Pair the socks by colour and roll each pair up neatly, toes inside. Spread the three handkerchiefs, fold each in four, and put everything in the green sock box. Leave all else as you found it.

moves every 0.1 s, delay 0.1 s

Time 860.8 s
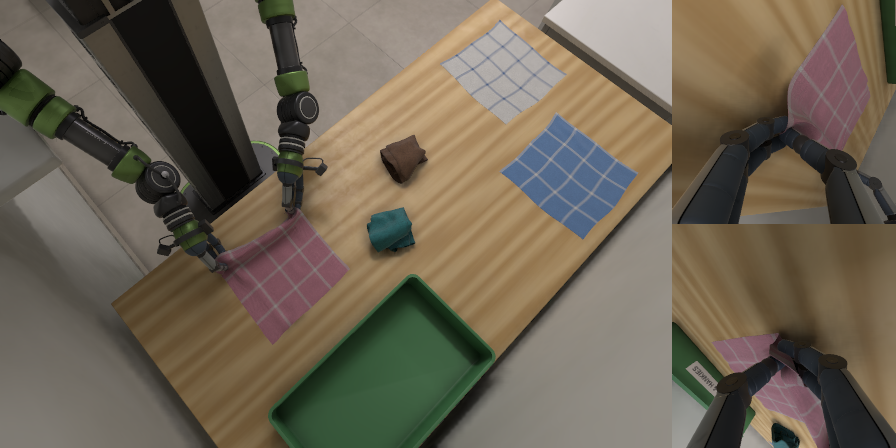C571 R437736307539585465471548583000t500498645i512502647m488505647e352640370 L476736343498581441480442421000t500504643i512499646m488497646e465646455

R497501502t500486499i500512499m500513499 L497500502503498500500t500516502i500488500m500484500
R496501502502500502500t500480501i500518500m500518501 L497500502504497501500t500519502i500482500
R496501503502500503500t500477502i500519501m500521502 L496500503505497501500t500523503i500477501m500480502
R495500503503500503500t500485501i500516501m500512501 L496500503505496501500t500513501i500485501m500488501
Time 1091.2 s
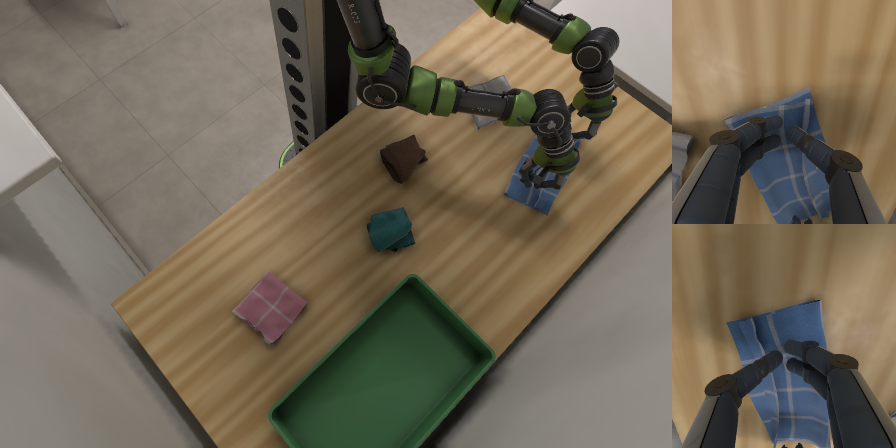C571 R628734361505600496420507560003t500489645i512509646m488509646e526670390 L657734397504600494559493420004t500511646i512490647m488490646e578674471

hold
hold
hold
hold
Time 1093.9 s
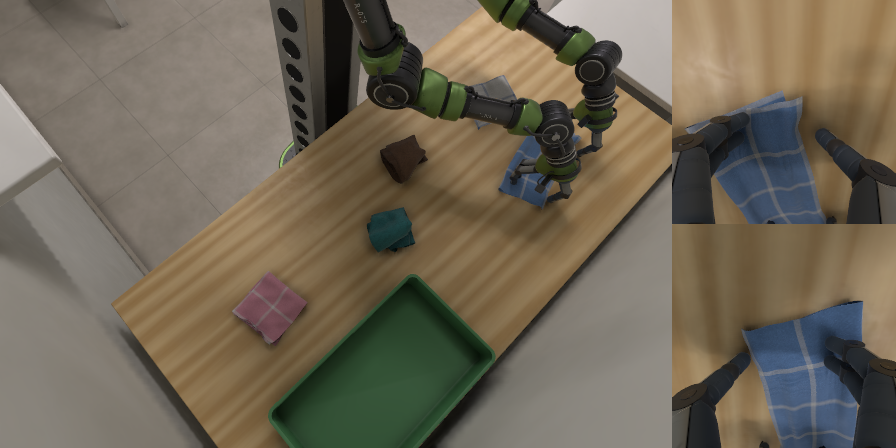C571 R631739359502600498420503559080t500454646i512552646m488551646e532668388 L659739394502600498559498419072t500544645i512457646m488452646e583672466

R503501498i500495501m500495501 L502501496m500507501
R503501498i500495500m500495500 L502501496500500500500m500506500
R503501498500500500500i500494500m500495500 L502501497m500505500
R503501497i500494500m500495500 L502501497i500502500
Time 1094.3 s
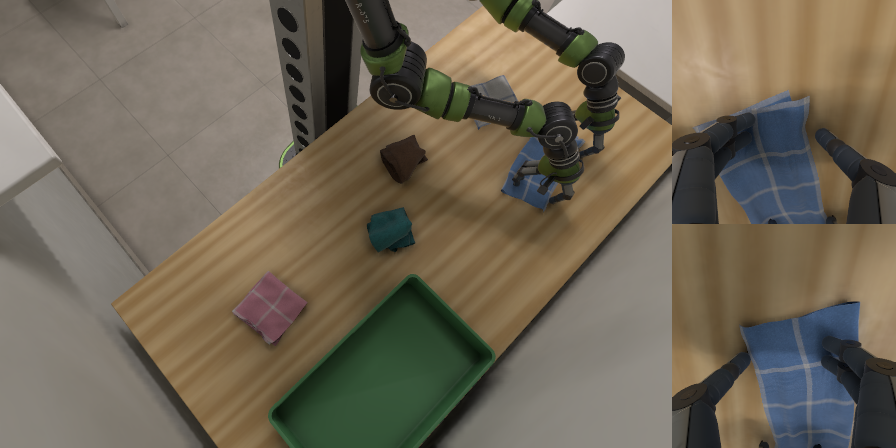C571 R632739358502600499420502559077t500454646i512548646m488548646e534667387 L660739393501600499559498419067t500544645i512461647m488459647e585672465

R503500497m500495500 L501501497i500501500
R503500497i500496501 L501501497
R503501497 L501501496i500499500
R503501497500500500500 L502501496
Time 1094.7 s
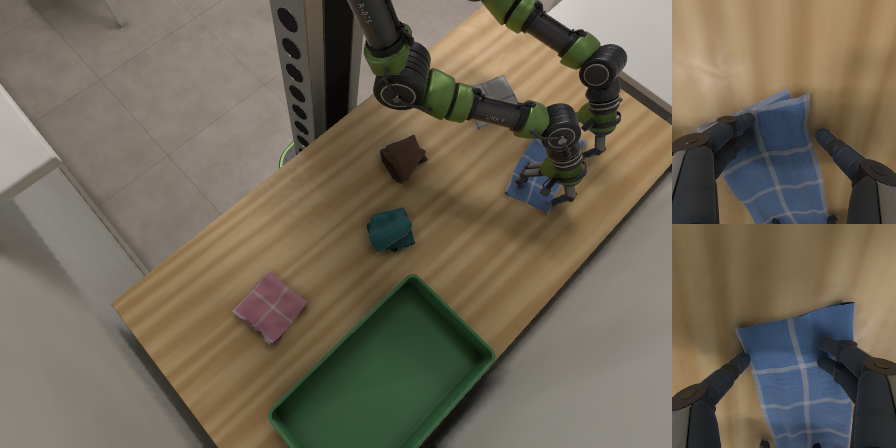C571 R633739358502600499420502559073t500454646i512545647m488544646e535667387 L660739392501600499559499419066t500544645i512461647m488459647e585671464

Ri500497500m500500501 L502501496m500501500
R503501497m500501500 L502501497i500500501m500501500
Rm500502500 L501501498i500500501m500499500
R502500497 L500501499500500500500
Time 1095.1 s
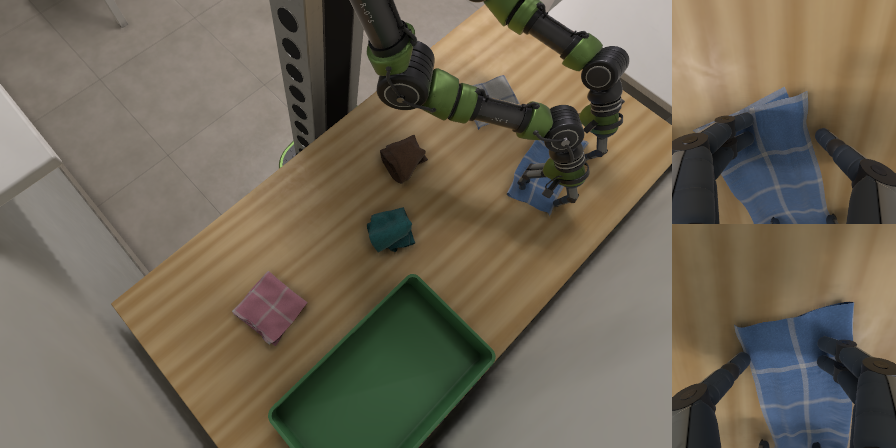C571 R634739357501600499420501559073t500454646i512544647m488544647e537666386 L661739391501600499559499419067t500544645i512458647m488459647e587671463

R502500498 Li500501500
Lm500499500
R500501499
R499501500i500499500
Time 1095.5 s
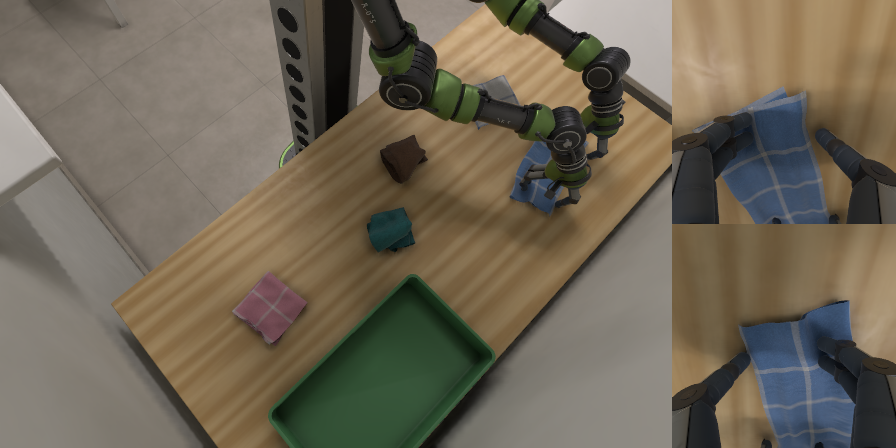C571 R635739356501600499420501559074t500454646i512544646m488545646e538666386 L661739391501600500559499419068t500544645i512457647m488459647e587671463

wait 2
R498492500500501500500t500508500i500491500m500491500 L499493501499502500500t500492500i500508500m500508500
R498484500500502500500t500511500i500488500m500488500 L499484501499505500500t500488500i500512500m500512500
R497475500500504500500t500511500i500488500m500488500 L498478502500509500500t500488500i500512500m500511500
R494471500501505501500t500512500i500488500m500488500 L497477503500512501500t500494499i500505499m500505499
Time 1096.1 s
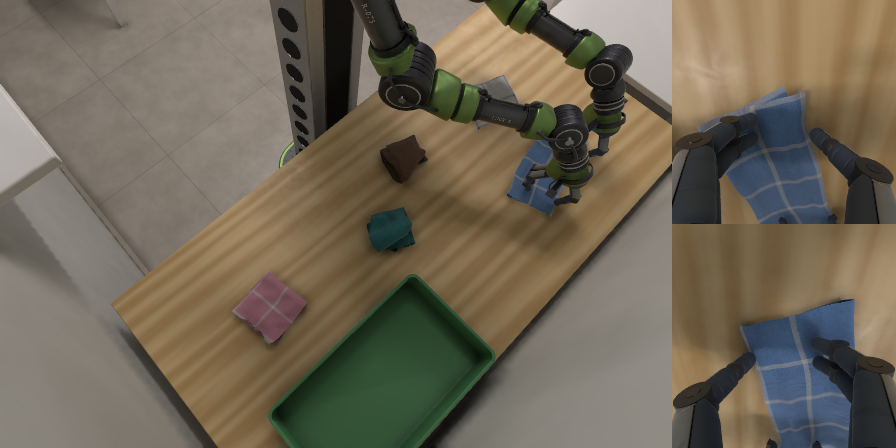C571 R635736356501600499420501561057t500462646i512535647m488537646e537666386 L661736391501600499556499417052t500535646i512466647m488467647e587671463

R488471497501506501500t500512500i500489500m500488500 L496482504500515501500t500497500i500503500m500503500
R482473494500506500500t500504499i500497500m500497500 L497487504500517500500t500493499i500506499m500506499
R475477489500507500500t500512496i500490498m500491498 L497491505500518500500t500485497i500512498m500511498
R469480486500507500500t500503499i500499500m500499500 L497493505500518500500t500501500i500501500m500500501
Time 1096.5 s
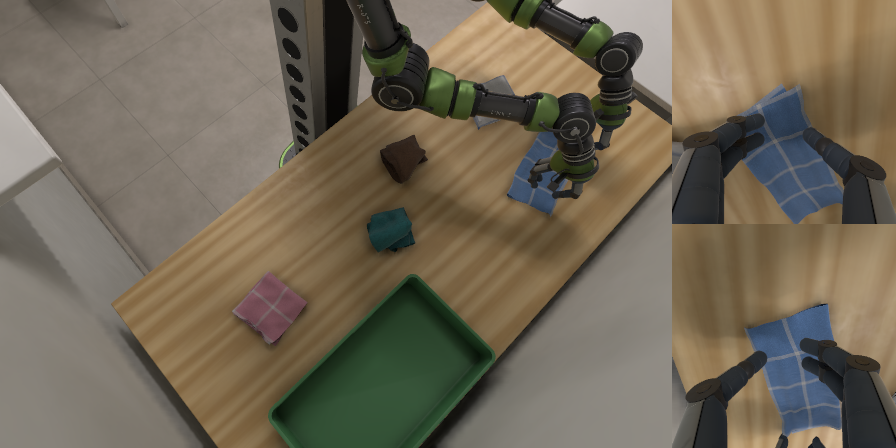C571 R631727355501600500425501566036t500473645i512526647m488527646e534667387 L660730392500600499541499409038t500527645i512472646m488473646e587671464

R464483483500507500500t500510497i500493498m500493498 L497494505500519500500i500497501m500496501
R460485482500506500500t500498502i500501501m500499501 L497496505500519500500t500508502
R457487481500506501500t500502500i500497500m500497500 L497497505500519500500
R456487481500507501500t500496502i500502501m500501501 L497497506500518500500
